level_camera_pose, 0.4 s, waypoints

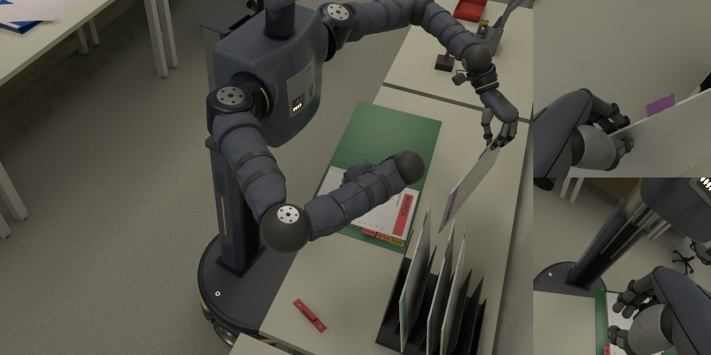R 217 968 823, -1 100 1, -63 -2 78, 16, tips 15 31 124, 21 62 125, 4 63 125, -13 63 121, -27 65 109. L 591 923 983, -3 96 -27, -64 18 75, 0, tips 18 -46 122, 25 -59 125, 4 -57 124, -12 -56 120, -27 -55 109. Base. Camera 1990, 0 73 68, 100 0 0
R554742456499600501437498578016t500500500i500500500m500500500r500500500l500500500 L648731496497596473436518575000t500500500i500500500m500500500r500500500l500500500 B500500500

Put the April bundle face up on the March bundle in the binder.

R570731476486599504457491590016 L630727501494597478469519593000t498474485i495520491m501508496r501504498l501501500
